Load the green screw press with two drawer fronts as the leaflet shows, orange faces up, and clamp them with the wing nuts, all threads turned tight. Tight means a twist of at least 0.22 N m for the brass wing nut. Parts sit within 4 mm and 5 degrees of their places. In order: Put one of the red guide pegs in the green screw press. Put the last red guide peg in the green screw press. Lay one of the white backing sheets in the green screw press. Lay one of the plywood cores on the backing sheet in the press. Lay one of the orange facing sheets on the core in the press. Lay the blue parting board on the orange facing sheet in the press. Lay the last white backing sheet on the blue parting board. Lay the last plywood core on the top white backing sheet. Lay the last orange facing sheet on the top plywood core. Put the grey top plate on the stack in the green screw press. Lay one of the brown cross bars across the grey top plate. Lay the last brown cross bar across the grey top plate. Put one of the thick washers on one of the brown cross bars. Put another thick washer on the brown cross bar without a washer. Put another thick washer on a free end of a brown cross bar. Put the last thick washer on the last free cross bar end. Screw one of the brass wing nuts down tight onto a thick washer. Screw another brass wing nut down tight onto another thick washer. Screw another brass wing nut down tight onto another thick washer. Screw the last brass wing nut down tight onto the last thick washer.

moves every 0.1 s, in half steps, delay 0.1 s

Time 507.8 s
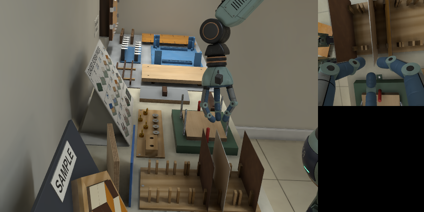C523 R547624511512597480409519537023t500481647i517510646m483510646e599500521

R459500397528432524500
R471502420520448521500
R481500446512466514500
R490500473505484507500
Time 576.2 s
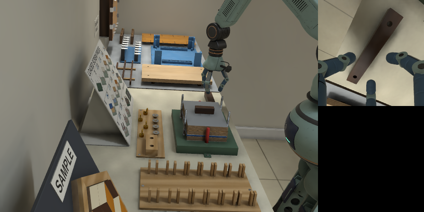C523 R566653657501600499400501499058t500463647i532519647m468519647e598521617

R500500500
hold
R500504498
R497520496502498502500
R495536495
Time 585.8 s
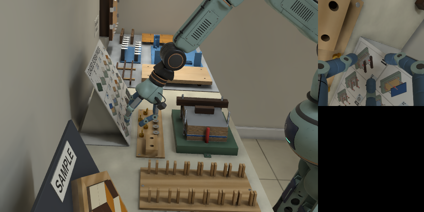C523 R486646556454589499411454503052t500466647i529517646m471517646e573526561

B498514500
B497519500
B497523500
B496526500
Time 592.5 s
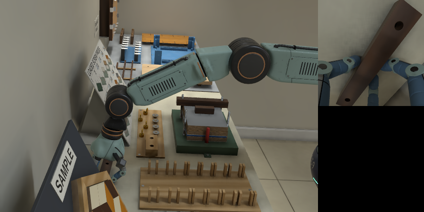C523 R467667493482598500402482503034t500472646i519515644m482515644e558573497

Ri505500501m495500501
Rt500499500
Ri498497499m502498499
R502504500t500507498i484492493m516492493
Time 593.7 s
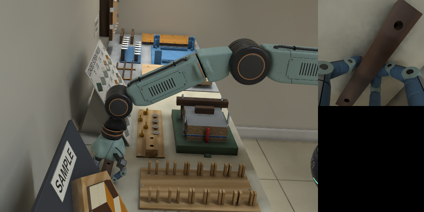C523 R467667493483599500401483503021t500474646i505514640m494514640e558573497

R500496500t500517493i499489497m503489497
R500476500t500516494i500490498m501490498
R503452504500502500500t500515495i502492499m499491499
R515438516496514501500t500513496i503492500m497492500
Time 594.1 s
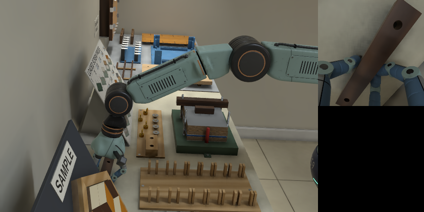C523 R467662494483599500402483504022t500473646i506513641m493513641e559568498

R530438534493526497500t500512496i505493501m496493501
R550444559493536493500t500511496i506494501m495494501
R569452578494542489500t500510497i507496502m493496502
R581456589494544489500t500508497i508497502m492497502
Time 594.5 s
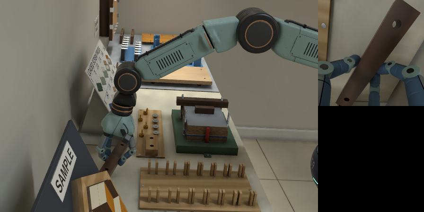C523 R477651505486599499405487528024t500472647i509513642m491513642e563549504

R585458590494546489500i507497502
R585460588496544490500i503496501m497496500
R587462588496544490500t500512496i499494499m500494499
R589464587496544490500t500515495i495491497m505491497
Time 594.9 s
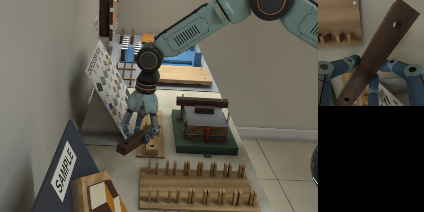C523 R496642524492600499419494559028t500472647i513513644m487513643e572531514

R590464585497544492500i495491496m505491496
R592464581499544492500i496492497m504492497
R593466578499544492500t500513495i497493498m502493498
R596470580499546494500t500512496i499494499m501494499
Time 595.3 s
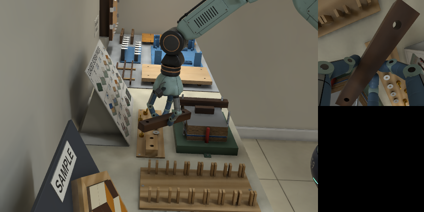C523 R516634542497600499443499582026t500472647i512513643m488513643e583518522

R598474582499546494500i500494499m500494499
R600480581499544494500t500511496
R598486580501544494500i501494499m499495499
R593490576501546496500t500510496i501495499
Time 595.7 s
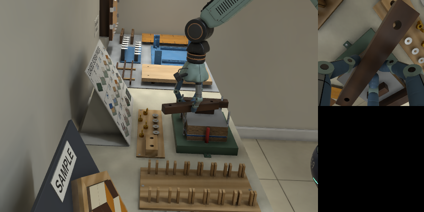C523 R538630559499600499473501596027t500472647i513513644m487513643e595509529

R588496571502544498500m498495500
R558512546502532500500m499495499
R523524519502516502500t500512496i498493498m502493498
R505520505502506500500t500513495i496492497m504492497
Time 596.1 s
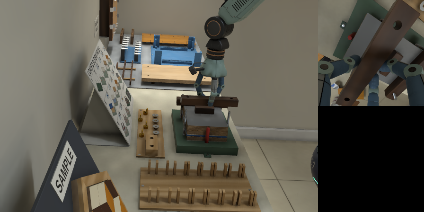C523 R551632569499600500497500600027t500472647i513513643m487513643e601507534

Rt500514495i495492497m504492497
Ri496492497
hold
R500500498i498493498m502493498
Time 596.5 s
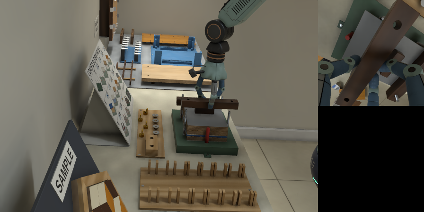C523 R551633569499600500498500600026t500472647i512513643m488513643e600508534

R497502496498500500500
R497504494496500501500
R497506494494500501500t500513495
R497506494494500501500i499493498
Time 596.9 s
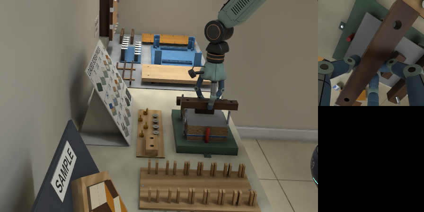C523 R550634568499600497498503600027t500472647i513513643m488513643e600508534

R497508494
R497508496498500502500i498493498
R500508498
R500508500
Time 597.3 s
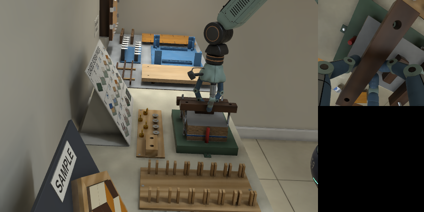C523 R550636567498600496498504600027t500472647i513513643m488513643e599509535

R500510500t500514495i497493498m503492498
R500510500
hold
hold
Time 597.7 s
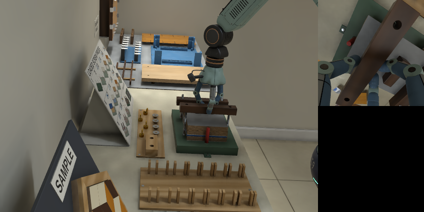C523 R550637567498600496498504600027t500472647i513513643m488513643e598510536

Rt500513496i498493498m502493498
hold
R500502500t500512496i499494499m501494499
R500516500t500511496i500494499m500494499
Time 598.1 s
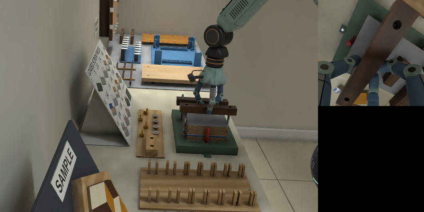C523 R550638568498600496498504600027t500472647i513513643m488513644e598510536

R500532500t500510497i501495500m498495500
R500532500t500509497i502496500
R500524500i503496500m497496500
R500518498t500508497
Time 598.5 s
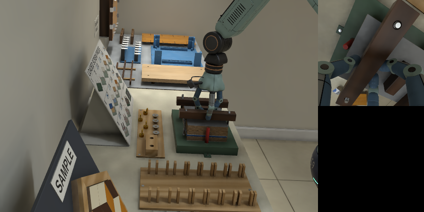C523 R550644568498600496498504600028t500472647i514513644m487513644e595514538

R500516498i503496500m497496500
R500510500i502496500m498496500
Rt500510496i500495499m500494499
Rt500512496i497493498m502493498
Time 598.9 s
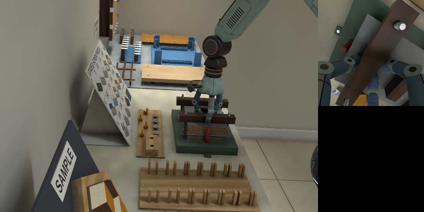C523 R550646567498600496498504600027t500472647i513513643m487513643e594515538

Rt500513495i496492497m504492497
R500502500t500513495i495494497m504494497
R500500500t500509496i500496499m500496499
Rt500500499i509501502m491502502
Rt500495500i515505503m485505503
Rt500494500i516505503m484505503
R500498500t500494500i513503502m487503502
